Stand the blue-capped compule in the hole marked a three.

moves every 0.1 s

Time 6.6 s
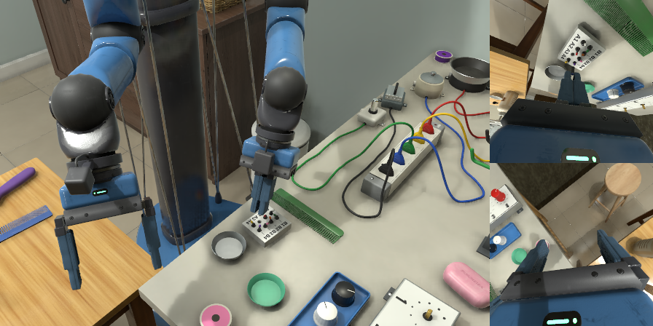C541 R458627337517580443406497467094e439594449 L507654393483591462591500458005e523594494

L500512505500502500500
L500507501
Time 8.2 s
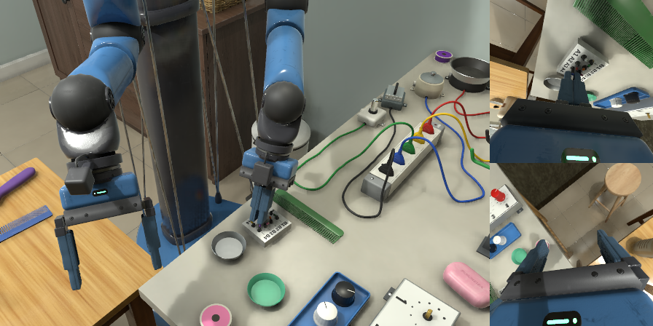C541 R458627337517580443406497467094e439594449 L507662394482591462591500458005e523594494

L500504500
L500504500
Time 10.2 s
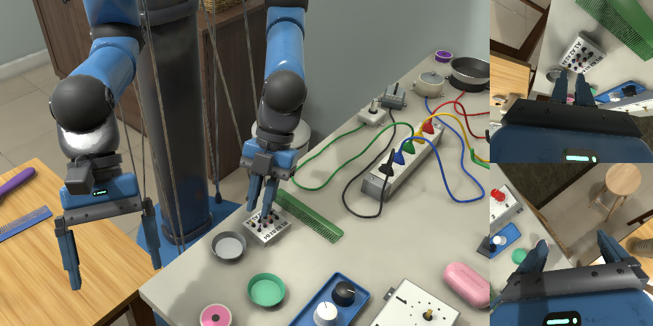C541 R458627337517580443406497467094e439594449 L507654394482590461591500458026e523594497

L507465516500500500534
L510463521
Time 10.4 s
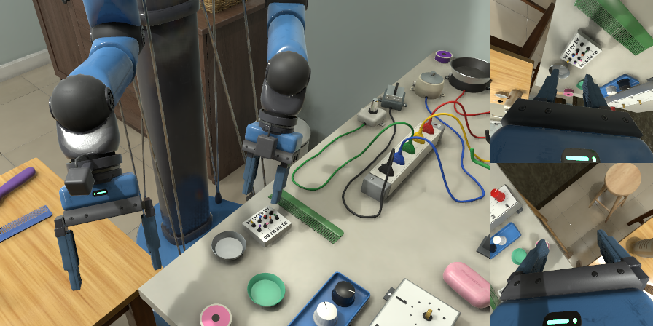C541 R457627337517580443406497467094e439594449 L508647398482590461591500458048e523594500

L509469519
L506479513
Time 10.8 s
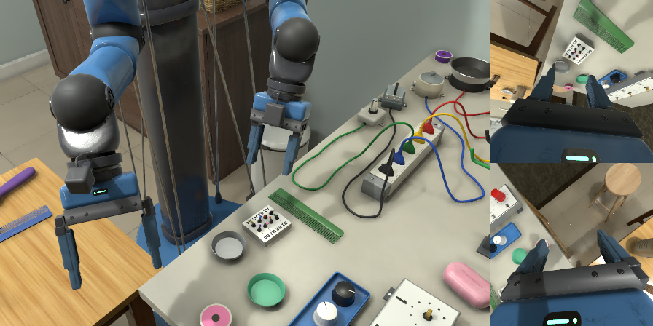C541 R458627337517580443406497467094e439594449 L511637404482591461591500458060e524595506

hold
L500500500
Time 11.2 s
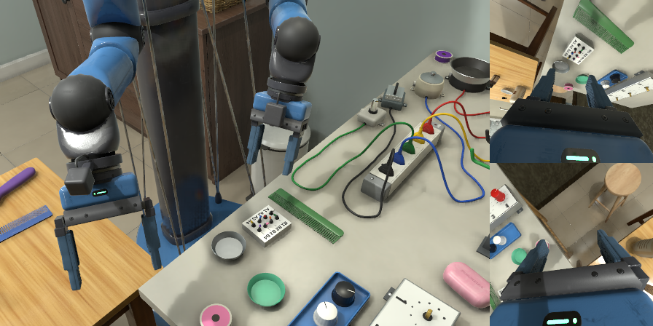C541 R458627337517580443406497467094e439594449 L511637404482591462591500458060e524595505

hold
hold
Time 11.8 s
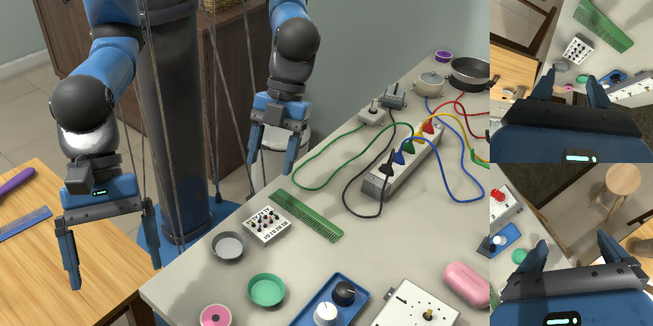C541 R458627337517580443406497467094e439594449 L511637404482591462591500458060e524595505

hold
hold
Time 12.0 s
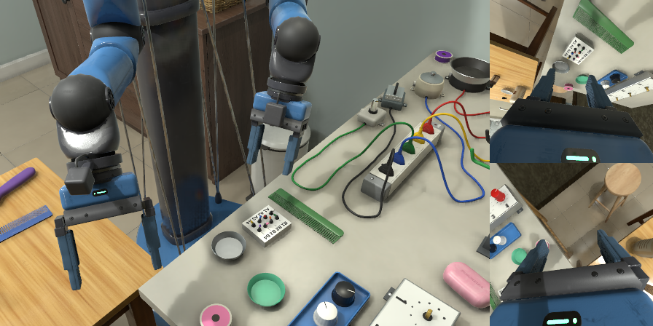C541 R458627337517580443406497467094e439594449 L511637404482591462591500458060e524595505

done
